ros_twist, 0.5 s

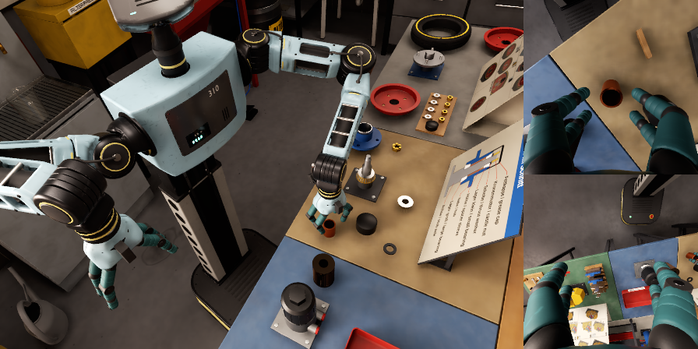R 318 -353 394, 0 0 -100, 0 100 0, 112, tips 19 -66 131, 19 66 131, -19 66 131, -19 -66 131. L 408 110 70, 0 0 -100, 33 94 0, 55, tips 18 35 131, 19 -36 131, -19 -36 131, -19 36 131. Base. Camera 736 -374 951, -51 42 -75, 74 66 -13

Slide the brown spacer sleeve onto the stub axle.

right_twist: {linear: {x: 0.000, y: 0.000, z: 0.000}, angular: {x: 0.00, y: 0.00, z: 0.00}}
right_gripper: {position: 0.112}
right_thumb: {thumb_x: 0.000, thumb_y: 0.000, thumb_z: 0.000}
right_index: {index_x: 0.000, index_y: 0.000, index_z: 0.000}
right_middle: {middle_x: 0.000, middle_y: 0.000, middle_z: 0.000}
right_ring: {ring_x: 0.000, ring_y: 0.000, ring_z: 0.000}
left_twist: {linear: {x: 0.001, y: 0.000, z: -0.042}, angular: {x: 0.00, y: 0.00, z: 0.00}}
left_gripper: {position: 0.012}
left_thumb: {thumb_x: 0.000, thumb_y: -0.036, thumb_z: 0.000}
left_index: {index_x: 0.000, index_y: 0.035, index_z: 0.000}
left_middle: {middle_x: 0.000, middle_y: 0.035, middle_z: 0.000}
left_ring: {ring_x: 0.000, ring_y: -0.035, ring_z: 0.000}
cmd_vel: {linear: {x: 0.000, y: 0.000}, angular: {z: 0.000}}
